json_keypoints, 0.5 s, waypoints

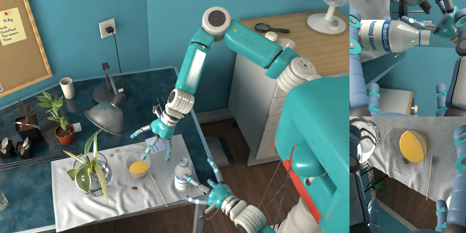R 538 -288 134, 53 11 -84, -72 59 -38, 126, tips 0 -73 123, 72 0 124, 0 73 123, -73 0 123. L 408 -119 134, 45 -88 -15, 66 21 72, 126, tips 0 72 123, 73 0 123, 0 -73 123, -73 0 123. Camera 634 452 1052, -17 -68 -72, -97 23 1
{"right": {"points": [474.1, -300.6, 235.0, 590.1, -330.7, 161.7, 485.4, -245.1, 106.4], "thumb": [0.0, -73.0, 123.2], "index": [72.4, 0.0, 123.5], "middle": [0.0, 72.8, 123.1], "ring": [-72.8, 0.0, 123.3]}, "left": {"points": [354.5, -13.2, 152.6, 456.1, -103.8, 187.2, 359.9, -134.4, 81.6], "thumb": [0.0, 72.5, 123.2], "index": [73.1, 0.0, 123.4], "middle": [0.0, -73.1, 123.3], "ring": [-72.9, 0.0, 123.1]}}

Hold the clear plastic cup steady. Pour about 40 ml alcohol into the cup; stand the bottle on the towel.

{"right": {"points": [472.3, -301.5, 238.4, 588.2, -331.6, 164.9, 483.4, -246.0, 109.8], "thumb": [0.0, -72.4, 123.2], "index": [72.3, 0.0, 123.6], "middle": [0.0, 72.9, 123.1], "ring": [-72.7, 0.0, 123.3]}, "left": {"points": [354.2, -12.4, 156.5, 455.8, -103.0, 191.2, 359.6, -133.6, 85.6], "thumb": [0.0, 72.4, 123.3], "index": [73.0, 0.0, 123.5], "middle": [0.0, -72.2, 123.5], "ring": [-72.5, 0.0, 123.2]}}
